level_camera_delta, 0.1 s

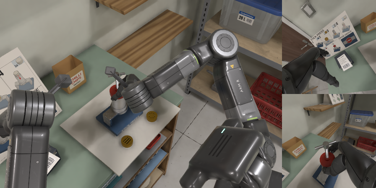R -70 689 607, -54 80 27, 46 1 89, 53, tips 14 12 124, 24 80 125, 6 81 125, -10 42 57, -21 41 52. L -272 560 337, 0 100 0, 87 0 -49, 96, tips 15 12 123, 21 -106 124, 4 -106 125, -13 -107 122, -28 -104 102. Base. Camera 858, 1 76 65, 100 -2 0

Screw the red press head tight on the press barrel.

R499499498500554499485t503517498i499491499m500491498r500501499l500501499 L500501499 B500500500
